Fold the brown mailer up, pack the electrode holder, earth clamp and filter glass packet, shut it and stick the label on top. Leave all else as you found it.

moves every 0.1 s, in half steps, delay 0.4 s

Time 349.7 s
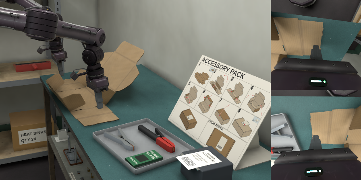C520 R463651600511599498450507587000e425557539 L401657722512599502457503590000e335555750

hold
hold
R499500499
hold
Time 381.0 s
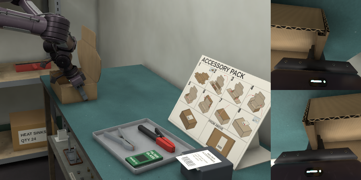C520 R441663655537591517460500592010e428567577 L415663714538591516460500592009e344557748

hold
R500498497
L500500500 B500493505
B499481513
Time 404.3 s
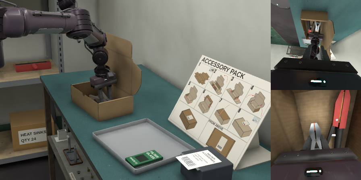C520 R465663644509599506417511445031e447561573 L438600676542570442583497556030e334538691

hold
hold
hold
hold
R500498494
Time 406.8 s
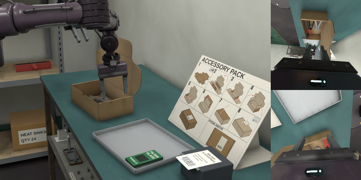C520 R479637597508600504403509478077e467544524 L438600676542570442583497556030e334538691

R534500403502556504500
R535500401502556504500
R535500401499558504500e480502448
R534500403499558504500
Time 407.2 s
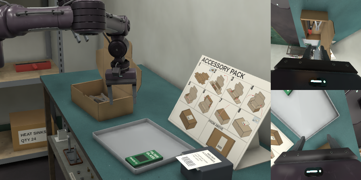C520 R488636575507600502401507508077e464544506 L438601676541570442583497556030e334538691

R532504404502556504500
R531520409502550504500
R530540416500544503500
R528560427499536501500
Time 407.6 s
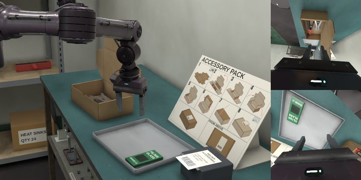C520 R496637553504600500414503550077e459546491 L438600676542570442583497556030e334538691

R522568441499528501500
R512544467500516500500
R502512489
hold
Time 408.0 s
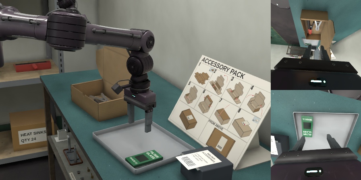C520 R504642533501600500440500580077e454549482 L438600676542571443583497556030e334538691

hold
hold
hold
R497498503
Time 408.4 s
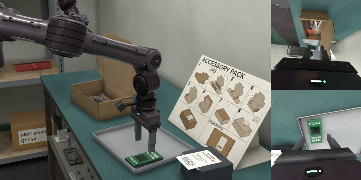C520 R507652524500600500451500587077e454552481 L438600676541571443583497556030e334538691

R497498506
R496498504
hold
hold
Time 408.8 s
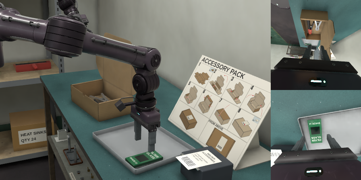C520 R507651524500600500451500587077e454552481 L438600676541571443583497556030e334538691

R498530496500498500500e512504517
R500558492e512512522
R500558494e512516522
R499546499
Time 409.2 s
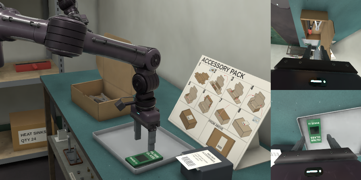C520 R507651525500600500451500587077e454552481 L438600676541571443583497556030e334538691

R497524500
hold
hold
R499496499500500500460
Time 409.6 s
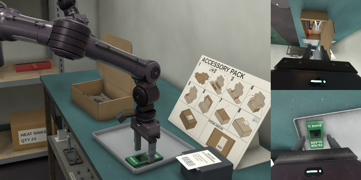C520 R507663524500600500450500587077e456554484 L438601676541571443583497556030e334538691

R499498499500500500460
R497498500500500500460
R497498500
R497498500500500500460
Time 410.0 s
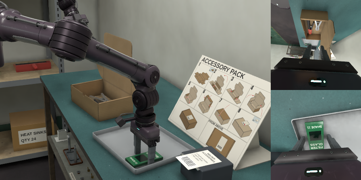C520 R507664524500600500450500587077e456555485 L438600676542571443583497556030e334538691

R497498500500500500460
R497498500500500500490
R497498500500500500490
R497498500500500500490
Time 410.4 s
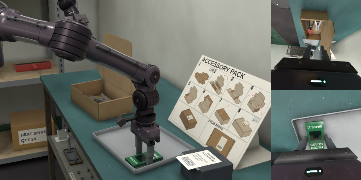C520 R507664524500600500450500587056e456555485 L438600676541571443583497556030e334538691

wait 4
R499456499
R499416499
R497400500
R494404503500496500500
R489418520499478499500
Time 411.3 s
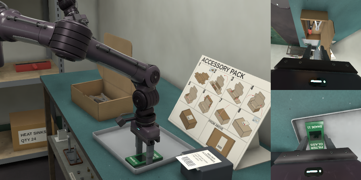C520 R507664524499600500450500587055e456555485 L438600676541571443583497556030e334538691

R486434539499460499500
R482460551499448499500e513482521
R479486557499442499500e518484528
R478496559500440497500
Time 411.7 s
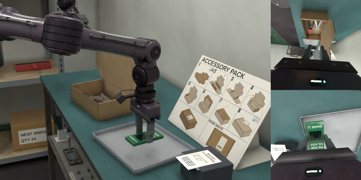C520 R507643525500600500447500585055e453550479 L438600676542571443583497556030e334538691

R476498557500440497500
R476498557500440497500
R476498557501440499500
R476500557501440499500
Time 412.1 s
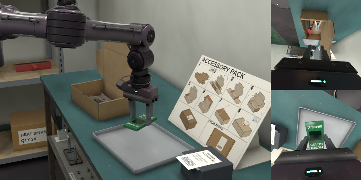C520 R503636537502600500417502556055e455547482 L438600676541571442583497556030e334538691

R478500559500440497500e520488546
R474498569500440497500
R473498579500444497500
R469500589500458497500
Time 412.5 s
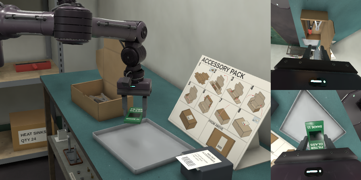C520 R498636550503600501401503512055e458546488 L438600676541571443583497556030e334538691

R468500596500472500500
R465502599500480500500
R466502600501484499500e513498592
R465502599501484499500e506496599
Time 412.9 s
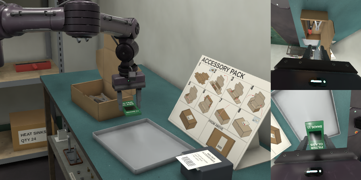C520 R493636566505600502405505469055e462544498 L438600676541571443583497556030e334538691

R465500599501486499500
R466500597500488500500
R465502596500488500500
R459504596501490499500
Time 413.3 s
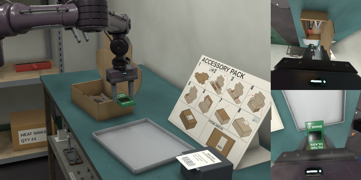C520 R486637589504600503411505454055e466544516 L438600676541571443583497556030e334538691

R456506593
R455508592
R453508591
R453508591e446510598
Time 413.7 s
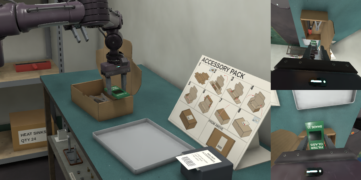C520 R479638611504600503416505446055e465544537 L438600676542570442583497556030e334538691

R454508583
R473504549
R492500512
hold
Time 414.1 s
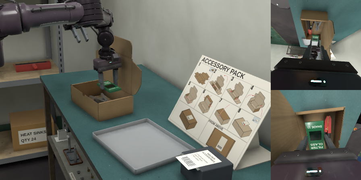C520 R469640633504600503417505445055e458548558 L438600676542570442583497556030e334538691

hold
hold
R497498497500498500500
R497522497
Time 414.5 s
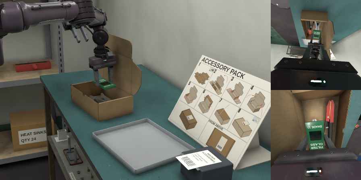C520 R464641643505600503417506445055e451549570 L438600677542570442583497556030e334537691

R498560496
R500578494
R501568496
R500544497500500500510
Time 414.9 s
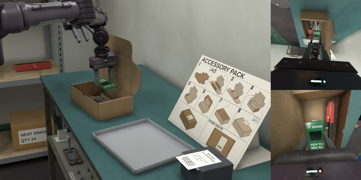C520 R464641643505600504417506444055e451549570 L438600676542570442583497556030e334537691

R497522497
R497506494
R498500496
hold
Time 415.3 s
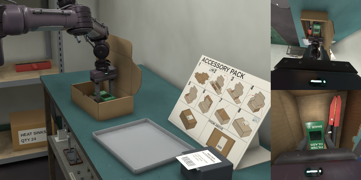C520 R464657642504600503417505444055e448558572 L438600676542570442583497556030e334537691

R498498496
hold
hold
hold
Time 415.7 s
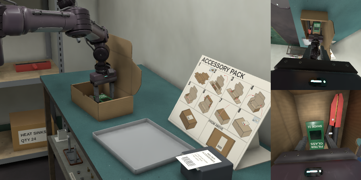C520 R464659643504600503417505444065e447560573 L438600676542570442583497556030e334537691

hold
hold
R500498492
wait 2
R500498494
hold
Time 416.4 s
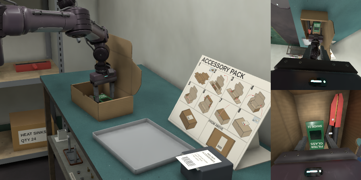C520 R464659643504600503417505444065e447560573 L438600676542570442583497556030e334537691

R498496496
R498466490 L514490497
R502426480 L534478499499500501500
R508418453 L545472499
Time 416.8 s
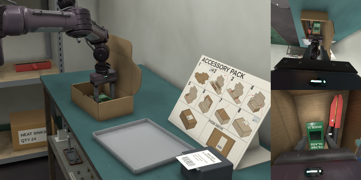C520 R464659642504600503417505444065e448560573 L438600676542570442583497556030e334537691

R515434423e552454428 L548472496500500503500
R520444409500498500500e547454418 L547470497499500504500
R521446405500496500465e538448413 L545470499
R524446410506476500500e530444407 L545470501499500501500
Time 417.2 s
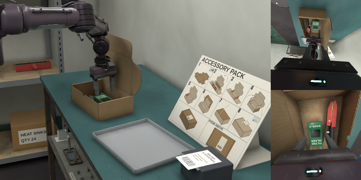C520 R465648640505600503417506444065e451555569 L443598677541570442583498556030e338536691

R530446416510450498500 L544474503
R536446424514428497500 L531480499499500501500
R540446431518416495500
R541446437520412494500 L500498497
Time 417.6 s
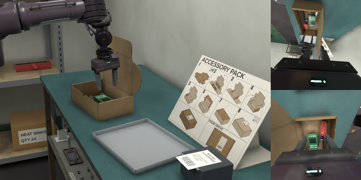C520 R470636620505600505420507441065e462543550 L454592677539571441583500556030e350533687

R538446442520412494500e489478410
R537456458520412491500e487480438
R536466476519410485500
R534476493519412480503
